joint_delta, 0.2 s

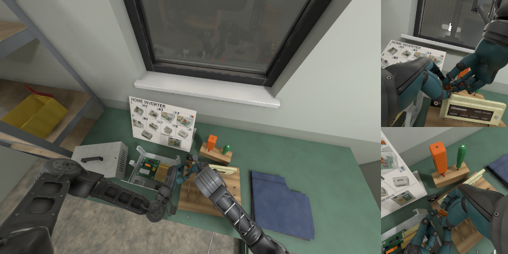R joints 10 13 -49 122 5 -99 117, 375 38 175, 2 66 -75, 56 -63 -53, 24, tips 15 27 124, 23 66 125, 7 67 125, -10 40 66. L joints 48 46 -117 124 -55 -80 160, 370 54 169, 56 -64 -53, -82 -38 -42, 13, tips 15 -27 124, 15 -65 125, 7 -45 62, -10 -43 56. Torso joints 474. Base. Head 11 59. Camera 227 13 823, 51 10 -86, 20 -98 0

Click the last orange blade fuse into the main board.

R500500500500500500500491t500505500i500496500m500496500r500500500 L500500500500500500500487t501483495i502517495m500500500r500500500 B500500500 E500500
